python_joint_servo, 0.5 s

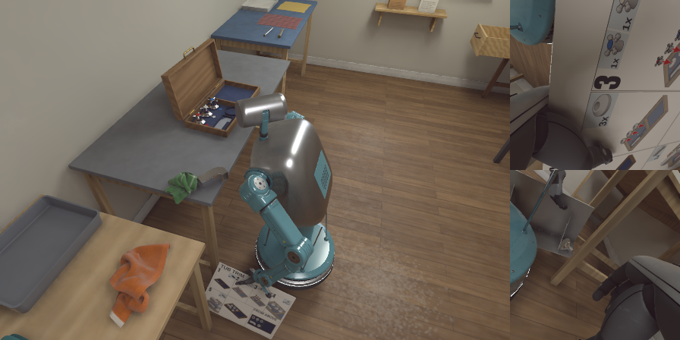R joints 20 65 -68 109 3 6 14, 289 -190 377, 9 24 -97, 33 91 26, 40, tips 15 9 125, 15 84 125, 7 44 74. L joints -32 21 0 87 -10 23 -76, 221 361 325, 76 43 -48, -19 87 46, 0, tips 15 -37 124, 21 -48 125, 5 -49 124. Torso joints 13. Base. Camera -78 1039 1824, 22 -68 -69, -95 -32 1
right.servo_j([0.352, 1.129, -1.184, 1.900, 0.046, 0.106, 0.241])
right.gripper.move(0.040)
right.move_thumb(0.015, 0.009, 0.125)
right.move_index(0.015, 0.084, 0.125)
right.move_middle(0.007, 0.044, 0.074)
left.servo_j([-0.562, 0.367, 0.002, 1.524, -0.175, 0.396, -1.330])
left.gripper.move(0.000)
left.move_thumb(0.015, -0.037, 0.124)
left.move_index(0.021, -0.048, 0.125)
left.move_middle(0.005, -0.049, 0.124)
torso.move(0.013)
base.move(0.000, 0.000, 0.000)

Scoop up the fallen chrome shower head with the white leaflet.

right.servo_j([0.350, 1.131, -1.182, 1.903, 0.047, 0.105, 0.240])
left.servo_j([-0.607, 0.341, 0.015, 1.477, -0.153, 0.483, -1.381])
left.move_thumb(0.020, -0.076, 0.103)
left.move_index(0.018, -0.021, 0.108)
left.move_middle(0.005, -0.036, 0.116)
